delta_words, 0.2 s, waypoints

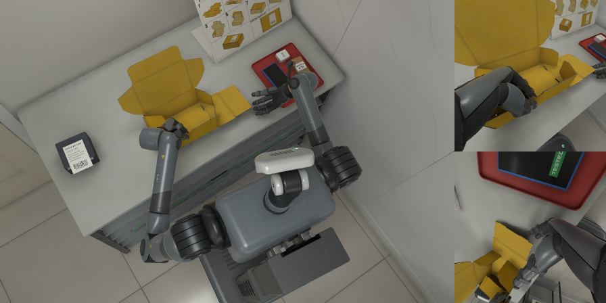R 168 1495 740, -97 17 -19, 15 99 7, 96, tips 17 -13 122, 29 105 124, 6 107 125, -18 107 121. L -103 1475 581, 61 79 -7, 33 -34 -88, 0, tips 17 -37 122, 24 -52 124, 6 -51 123, -13 -49 120. Base. Camera 1572, 3 94 33, 100 -4 0

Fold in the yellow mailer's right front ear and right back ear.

R left 31 down 1 near 5 tipaway 0t500500500i500502500m500500500r500501499 L right 0 tipaway 0t504475488i499512495m500506497r500504499 B500500500
